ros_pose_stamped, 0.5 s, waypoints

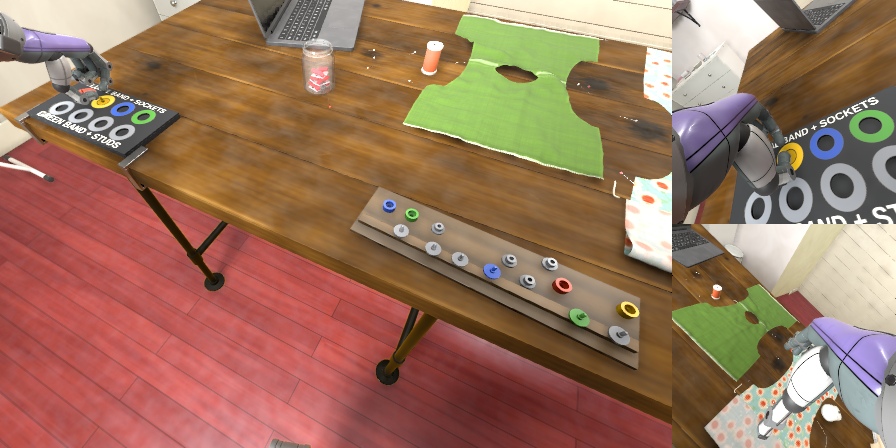R 500 -351 311, 0 0 -100, 100 0 0, 96, tips 15 -12 123, 21 106 124, 4 106 125, -13 107 122. L 610 550 20, 7 0 -100, -99 9 -7, 2, tips 18 -35 106, 18 -60 108, 6 -43 73, -10 -40 65. Base. Head 11 55. Camera 182 14 354, 56 11 -82, 20 -98 0
right_pose: {position: {x: 0.5002, y: -0.3514, z: 0.3106}, orientation: {x: -0.707, y: -0.707, z: 0.000, w: 0.000}}
right_gripper: {position: 0.0960}
right_thumb: {thumb_x: 0.0150, thumb_y: -0.0120, thumb_z: 0.1231}
right_index: {index_x: 0.0211, index_y: 0.1057, index_z: 0.1242}
right_middle: {middle_x: 0.0040, middle_y: 0.1063, middle_z: 0.1253}
right_ring: {ring_x: -0.0125, ring_y: 0.1067, ring_z: 0.1216}
left_pose: {position: {x: 0.6097, y: 0.5499, z: 0.0205}, orientation: {x: -0.676, y: 0.736, z: -0.024, w: 0.025}}
left_gripper: {position: 0.0020}
left_thumb: {thumb_x: 0.0176, thumb_y: -0.0346, thumb_z: 0.1062}
left_index: {index_x: 0.0185, index_y: -0.0597, index_z: 0.1080}
left_middle: {middle_x: 0.0059, middle_y: -0.0434, middle_z: 0.0735}
left_ring: {ring_x: -0.0099, ring_y: -0.0402, ring_z: 0.0655}
base: {forward: 0.0000, left: 0.0000, turn_left: 0.000}
head: {pan: 0.199, tilt: 0.960}

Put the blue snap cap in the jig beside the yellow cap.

left_pose: {position: {x: 0.5803, y: 0.4592, z: 0.0508}, orientation: {x: -0.633, y: 0.773, z: -0.026, w: 0.021}}
left_gripper: {position: 0.0021}
left_thumb: {thumb_x: 0.0176, thumb_y: -0.0350, thumb_z: 0.1060}
left_index: {index_x: 0.0186, index_y: -0.0601, index_z: 0.1079}
left_middle: {middle_x: 0.0058, middle_y: -0.0435, middle_z: 0.0737}
left_ring: {ring_x: -0.0099, ring_y: -0.0402, ring_z: 0.0651}
base: {forward: -0.0001, left: -0.0002, turn_left: 0.000}
